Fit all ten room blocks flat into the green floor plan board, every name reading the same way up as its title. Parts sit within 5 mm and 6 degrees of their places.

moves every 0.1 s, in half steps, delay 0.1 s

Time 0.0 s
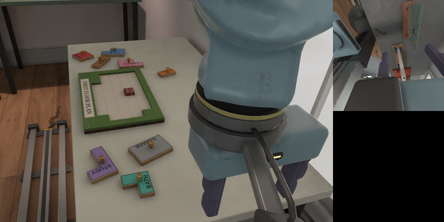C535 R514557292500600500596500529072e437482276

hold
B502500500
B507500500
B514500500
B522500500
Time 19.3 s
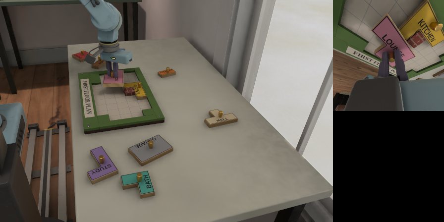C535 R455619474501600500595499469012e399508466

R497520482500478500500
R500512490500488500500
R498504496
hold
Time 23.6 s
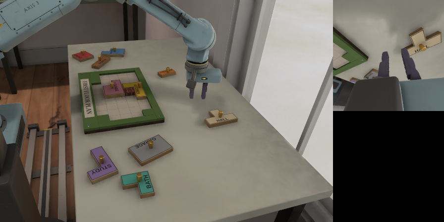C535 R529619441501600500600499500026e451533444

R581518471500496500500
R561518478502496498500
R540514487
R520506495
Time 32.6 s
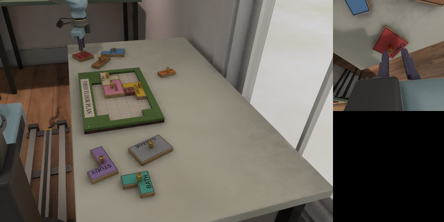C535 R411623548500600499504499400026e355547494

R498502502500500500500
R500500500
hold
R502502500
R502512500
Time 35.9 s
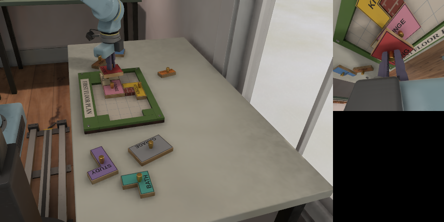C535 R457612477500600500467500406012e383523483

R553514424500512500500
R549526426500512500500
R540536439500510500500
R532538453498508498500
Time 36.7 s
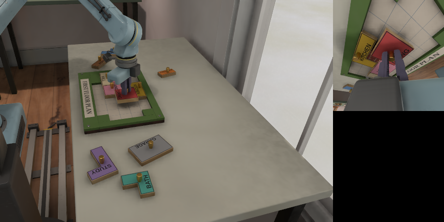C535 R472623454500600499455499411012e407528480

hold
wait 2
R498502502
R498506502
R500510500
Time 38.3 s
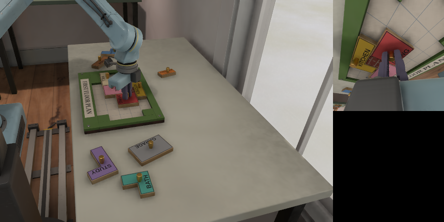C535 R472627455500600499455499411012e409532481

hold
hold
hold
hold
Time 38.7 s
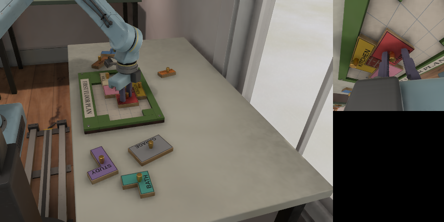C535 R472628455500600499455499411026e409532481

R500492502
R502480504
R502468500e488484496
R504462494
R509466478500504500500
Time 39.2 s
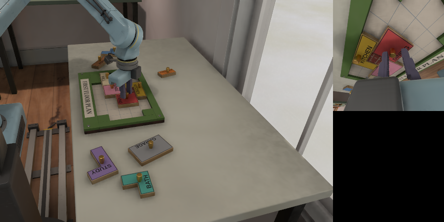C535 R472624455501600499455500411026e407530481

R518476457500506500500
R528490435500508500500
R535498419500510500500
R539500409500512500500e567504466
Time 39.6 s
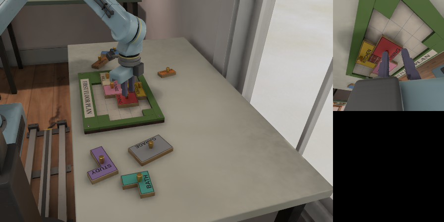C535 R476618446501600499451500413026e412526476

R543500402500514500500
R543502402500514500500
R542502400500514500500
R542506400500514500500
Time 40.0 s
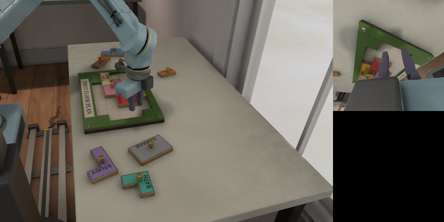C535 R485618425500600499443500418026e427526467

R541512404500514500500e570524449
R537518415500512500500
R529520429498510500500
R520514451
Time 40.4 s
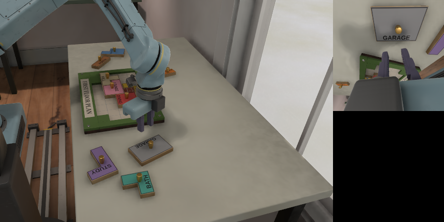C535 R493621404500600499435500424026e442530455

R511510472500504500500
R506504488
hold
hold
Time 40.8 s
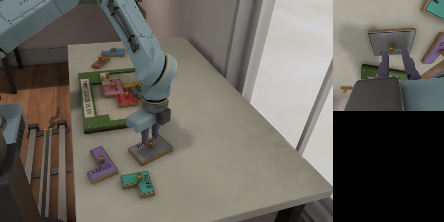C535 R496623396500600499432499427026e448533450

hold
hold
R500512500
R500524500
R500532500
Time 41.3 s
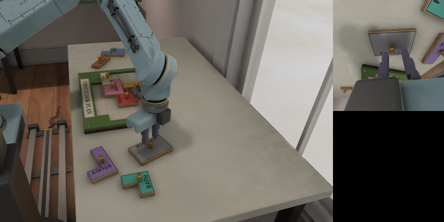C535 R496624396500600499432499427026e448533450

R498532498500500500474
R498522496
R498510498
hold
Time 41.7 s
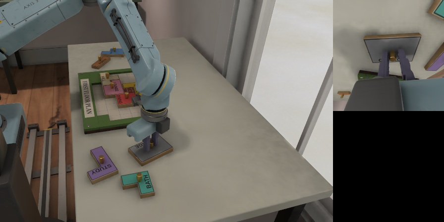C535 R496630396500600499432499427014e450537450

R500504500
hold
hold
R496490504500496500500
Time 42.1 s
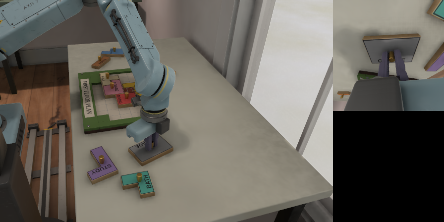C535 R496630396500600499432499427012e450537449

R492474510500490500500
R485452517500480500500e468460509
R479438525500470500500e456446512
R469446535500464500500
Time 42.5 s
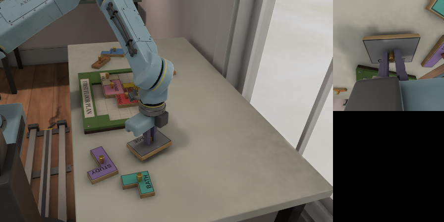C535 R494625398500600499438499421012e446532450

R462464545500462500500
R454484554500462500500
R446494562500462500500
R442500566500462500500
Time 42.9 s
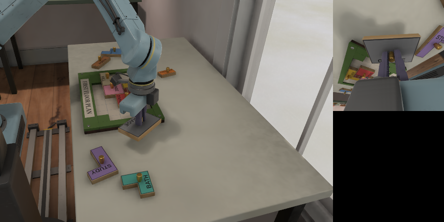C535 R486617408501600499463499407012e435521454

R440500568500462500500
R438500570500462500500e433474526
R438500570500464500500
R442500568500462502500
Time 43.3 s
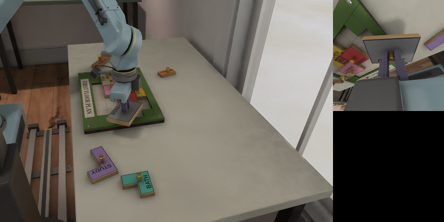C535 R473617423501600499491499400012e421514459

R444502564500462502500
R452508556500462500500
R458516550500462500500
R467522537500466500500
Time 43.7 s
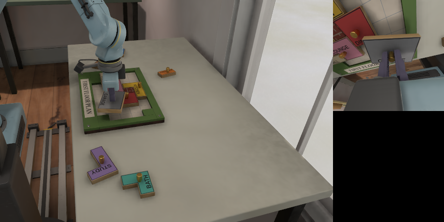C535 R461618437501600499520499402012e408509462

R475524529500470500500
R483518521500476500500
R490510512500486500500
R496504504500494500500
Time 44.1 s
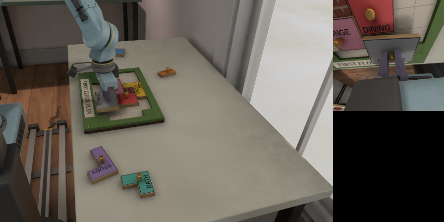C535 R456622444501600499542499409012e406508463

R498502500
hold
hold
R500506500e502506506
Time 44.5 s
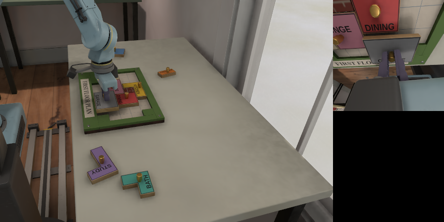C535 R455623445501600499545499410012e406508463

R500512500500498500500e506510508
R502512504e506510506
R504508506e504508506
R502508504e504508506
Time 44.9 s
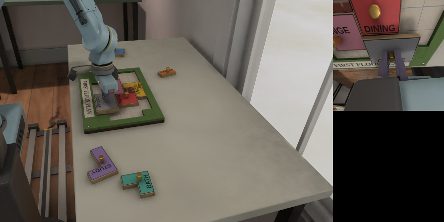C535 R455625445501600499545499411012e407510465

R500510502
R500510500
R500508498
R498506498
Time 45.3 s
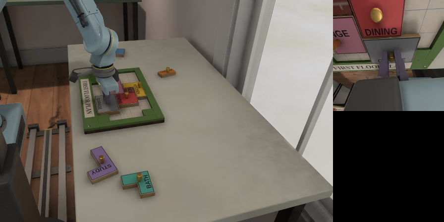C535 R455627446501600499545499411012e408512466

hold
hold
R498502500500500500514
hold
hold
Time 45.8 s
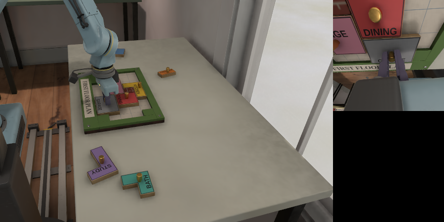C535 R455627446501600499545499411012e409512466

R500502500
hold
hold
R500494502
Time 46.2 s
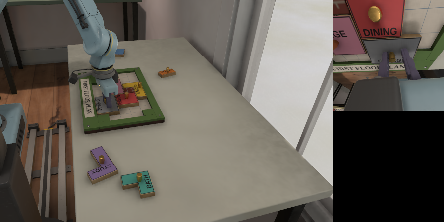C535 R455628446501600499545499411026e409512466

R500486502
R500474502
R502462498
R507462486500504500500
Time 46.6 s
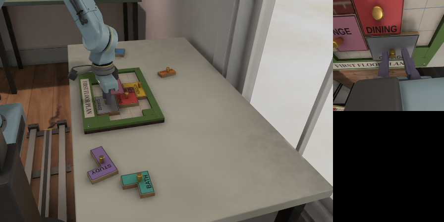C535 R455624446501600499545499411026e407510465

R515472469500510500500
R526484449500518500500
R533494429500524500500
R541500412500530500500e557508476
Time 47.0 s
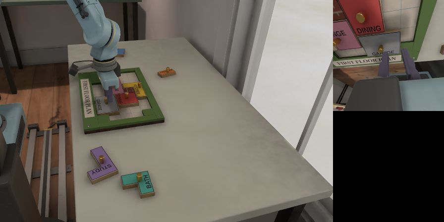C535 R459618437501600499536499407026e407507461

R545500406500534500500e563514474
R545500404500534500500e567516470
R547500402500534500500e569518468
R547500402500536500500
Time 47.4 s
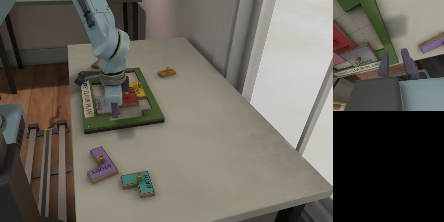C535 R468618416501600499512499401026e421509454

R545500404500536500500
R544500400500536500500
R547500402500536500500
R545504404498534500500e565538458
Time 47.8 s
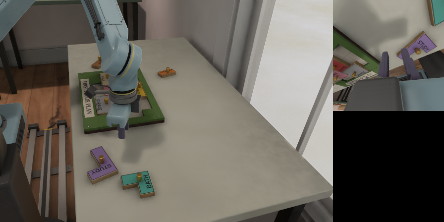C535 R478618394500600499484499401026e436514444

R545510404498534500500e564544456
R541516412500532500500e562544448
R535520423500526498500e552540452
R528518441500518498500
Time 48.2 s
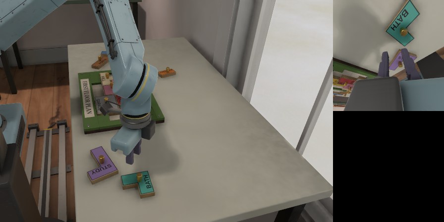C535 R487621374500600499461499408026e450523434

R519512461500512500500
R509506480500506500500
hold
hold
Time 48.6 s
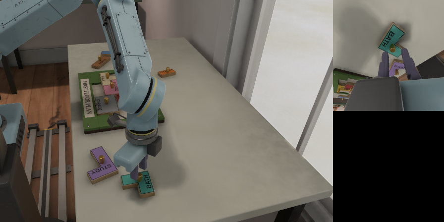C535 R490623367500600499454499411026e456528427

hold
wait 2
R500500502
hold
hold
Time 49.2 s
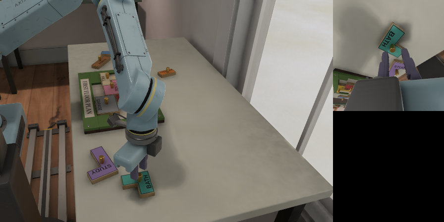C535 R490623367500600499454499411026e456528427

hold
R498510500498502500500
R498524500
R500532498
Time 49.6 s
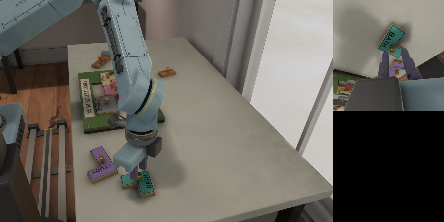C535 R490625367500600498453499412026e456528427

R500532496500500500474
R500522498
R498510498
hold
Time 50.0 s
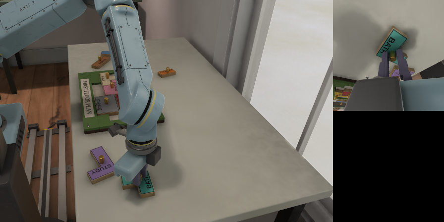C535 R490630367500600498453499412013e458532427

hold
R500502500
hold
hold
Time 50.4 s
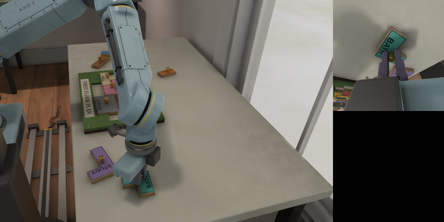C535 R490630366500600498453499412012e458532426

hold
R500488504500494500500
R498470508500488500500
R497448514500478500500
R495436520500468500500e462448511
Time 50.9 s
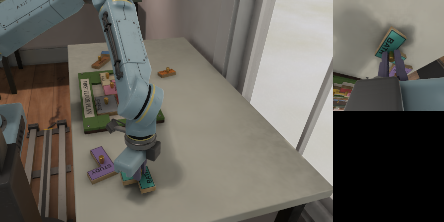C535 R489626368500600498459499409012e457530427

R495440528500464500500
R493456534500462500500
R491478540500462500500
R492492548500462500500
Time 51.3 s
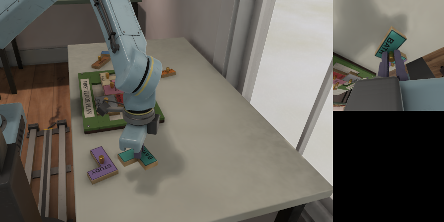C535 R488615374501600498485498401012e448519429

R490500554500462500500
R488502556500462500500
R490500556500462500500
R490500556500462502500e473486521
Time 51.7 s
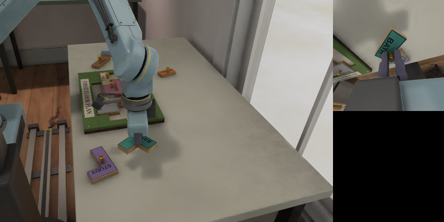C535 R486615386501600498515498401012e442513433

R490498556500462500500e473486521
R488500558500462500500
R486500559502462500500
R488500556502462500500
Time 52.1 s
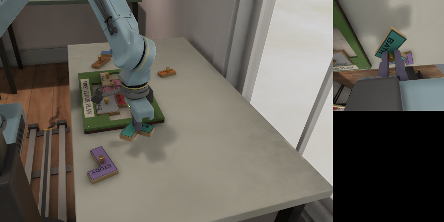C535 R484615399501600499543498410012e436510437

R488500556500462500500
R488500558500462500500
R490500556500464500500
R490498556500464500500
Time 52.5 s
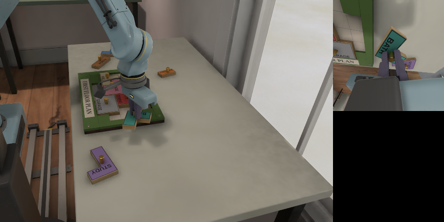C535 R482615412502600499567498426012e430507440

R488500558500462500500
R488500556500462500500e479496517
R488500556500462500500e479498519
R488500556500462500500
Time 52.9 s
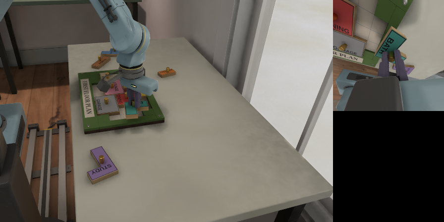C535 R479615424502600499585498448012e425505443

R488500556500462500500
R488498558500462500500
R488498558500462500500
R488500556500462500500
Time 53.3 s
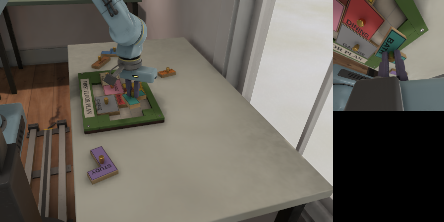C535 R477614437502600500597498475012e421504446

R490500556502462500500
R488500556502464500500
R488500556500464500500
R488500556500462500500
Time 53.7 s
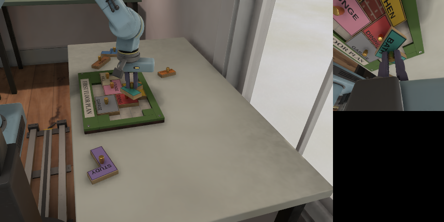C535 R475615450502600501600498504012e418503448

R488500556500462500500
R488500556500462500500
R488500556500462500500e489508520
R488500556500462500500
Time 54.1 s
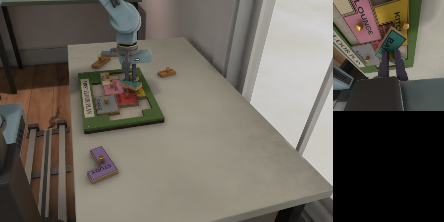C535 R472615462502600501595498532012e416504451

R488500558500462500500
R490500554500464500500
R490500552500462500500
R490504550502462500500
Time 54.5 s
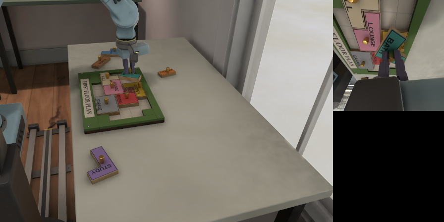C535 R470615475501600501581499558012e415506455

R490512544500462500500
R491520536500464500500
R493528528500464500500
R497532522502466500500
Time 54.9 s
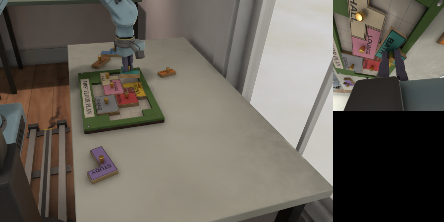C535 R468618484501600501561499579012e416508457

R497526516500474500500
R498514508500484500500
R498506504500492500500
hold
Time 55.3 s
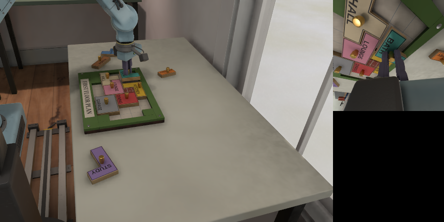C535 R467623487501600501547499588012e419512459

R500500500
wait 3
R500506500
R500512500
R498512498
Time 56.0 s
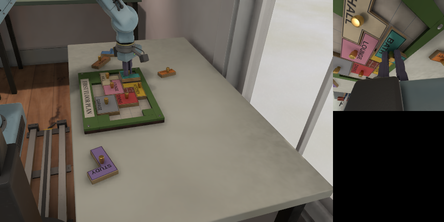C535 R468624487501600501547499588012e419512459

R496508496
R496508496
R500510498
R500512500
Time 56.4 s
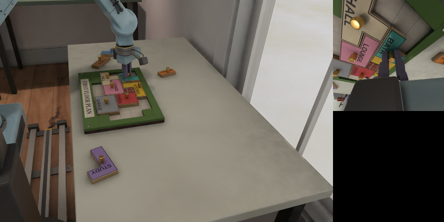C535 R467626486501600501547499588012e420513459

R500510500
hold
hold
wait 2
R500502500500500500514
